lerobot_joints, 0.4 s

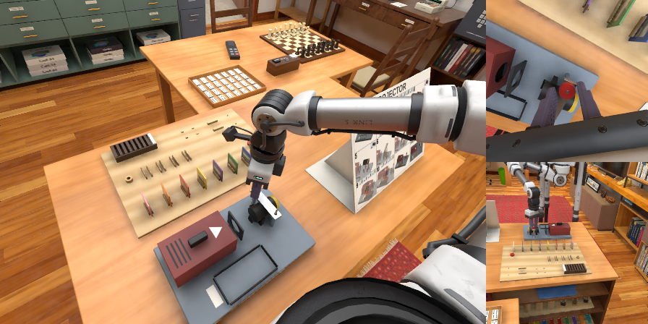R joints 80 109 -104 129 -83 67 168, 595 -119 99, 0 0 -100, 84 -54 0, 32. Torso joints 665. Base. Camera 289 61 578, 61 -27 -75, -31 -95 9
{"j1.pos": 80.1, "j2.pos": 109.2, "j3.pos": -103.7, "j4.pos": 128.8, "j5.pos": -82.7, "j6.pos": 67.4, "j7.pos": 167.6, "grip.pos": 29, "t1.pos": 664.9, "forward.pos": 0.0, "left.pos": 0.0, "turn_left.pos": 0.0}

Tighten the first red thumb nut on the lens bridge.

{"j1.pos": 80.1, "j2.pos": 108.6, "j3.pos": -103.4, "j4.pos": 128.7, "j5.pos": -82.8, "j6.pos": 68.1, "j7.pos": 155.9, "grip.pos": 29, "t1.pos": 664.9, "forward.pos": 0.1, "left.pos": 0.0, "turn_left.pos": 0.0}
